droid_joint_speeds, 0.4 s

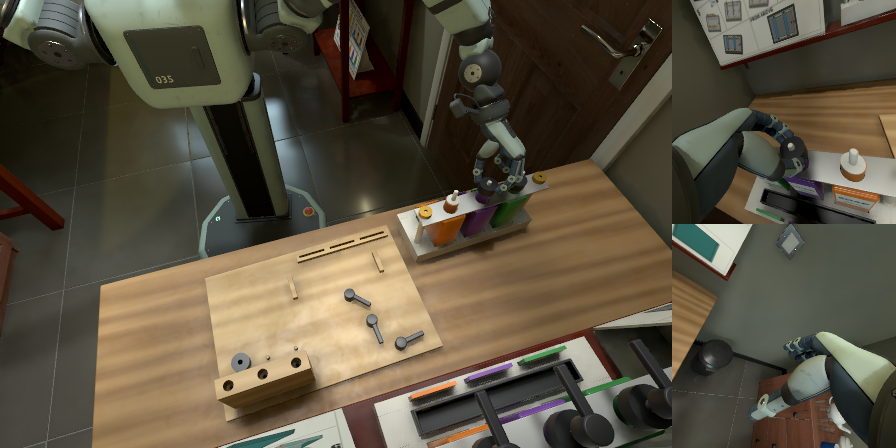R joints 169 36 40 88 78 -27 -37, 475 -329 1239, 1 1 -100, 96 -29 0, 81, tips 13 -10 103, 18 89 104, 3 90 105, -11 90 102. L joints 151 31 -67 108 -45 8 8, 383 580 962, 38 -26 -89, -60 -80 -2, 28, tips 13 -18 104, 20 -59 105, 6 -58 105, -9 -36 47. Torso joints 697. Base. Camera 813 277 1536, -54 1 -84, 7 100 -3

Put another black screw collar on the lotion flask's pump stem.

[0.00, 0.00, 0.00, 0.00, 0.00, 0.00, 0.00, 0.00, 0.000, 0.000, 0.000, 0.000, 0.000, 0.000, 0.000, 0.000, 0.000, 0.000, 0.000, 0.000, -0.10, 0.04, 0.03, -0.18, -0.07, -0.23, -0.20, 0.85, 0.004, 0.000, 0.000, 0.000, 0.000, 0.000, 0.000, 0.000, 0.000, 0.000, 0.000, 0.000, 0.000, 0.000, 0.000, 0.000]
